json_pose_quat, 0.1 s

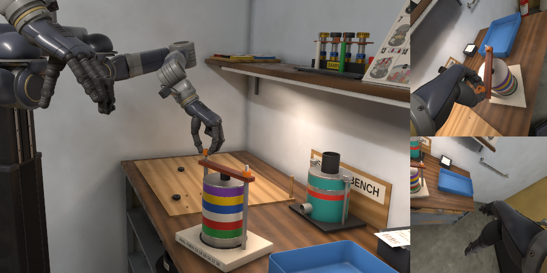R 340 -431 474, 0 0 -100, 100 0 0, 96, tips 15 -12 123, 21 106 124, 4 106 125, -13 107 122, -28 104 102. L 474 52 273, 0 0 -100, -99 17 0, 14, tips 16 -33 124, 24 -62 125, 6 -63 125, -10 -43 56, -22 -42 51. Base. Camera 683 -1071 589, -18 95 -24, 98 19 2
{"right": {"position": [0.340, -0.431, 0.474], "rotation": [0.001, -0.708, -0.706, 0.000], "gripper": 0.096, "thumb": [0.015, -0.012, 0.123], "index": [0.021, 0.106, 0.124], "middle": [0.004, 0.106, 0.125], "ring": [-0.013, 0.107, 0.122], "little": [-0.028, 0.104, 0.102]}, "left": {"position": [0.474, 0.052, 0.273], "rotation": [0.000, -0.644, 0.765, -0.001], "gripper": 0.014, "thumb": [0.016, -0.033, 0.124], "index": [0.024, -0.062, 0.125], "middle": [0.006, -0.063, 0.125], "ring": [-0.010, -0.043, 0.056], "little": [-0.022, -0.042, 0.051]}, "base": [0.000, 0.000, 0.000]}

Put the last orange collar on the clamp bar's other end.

{"left": {"position": [0.473, 0.052, 0.265], "gripper": 0.000, "thumb": [0.016, -0.042, 0.121], "index": [0.023, -0.058, 0.124], "middle": [0.006, -0.057, 0.123], "little": [-0.021, -0.042, 0.051]}}
